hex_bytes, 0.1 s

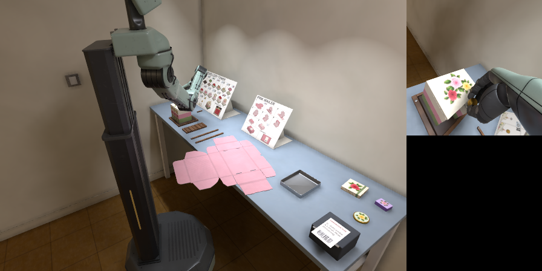R -149 678 1691, 0 100 -1, -81 0 58, 14, tips 19 39 148, 31 71 150, 8 73 149, -13 49 74. Base. Camera 824, -2 50 86, 100 5 0

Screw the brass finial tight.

8008008008017F892CFFF800800800800800800800800800800800800800800800
